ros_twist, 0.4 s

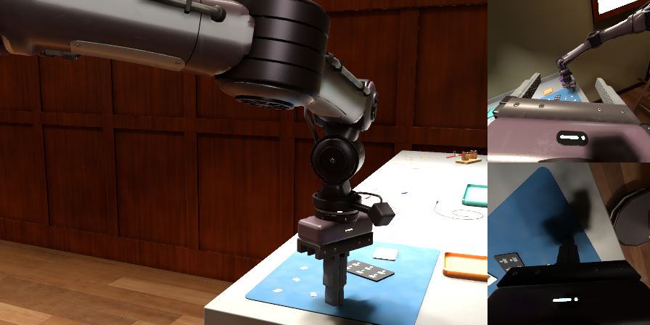R 555 -389 12, 0 0 -100, -94 35 0, 0. L 520 45 400, -10 -99 -7, -92 12 -38, 110. Camera -146 -679 340, 83 53 -17, 54 -84 0

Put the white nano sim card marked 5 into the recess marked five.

right_twist: {linear: {x: 0.029, y: -0.002, z: 0.045}, angular: {x: 0.00, y: -0.11, z: -0.76}}
right_gripper: {position: 0.000}
left_twist: {linear: {x: -0.001, y: -0.001, z: 0.000}, angular: {x: 0.00, y: 0.00, z: 0.00}}
left_gripper: {position: 0.110}
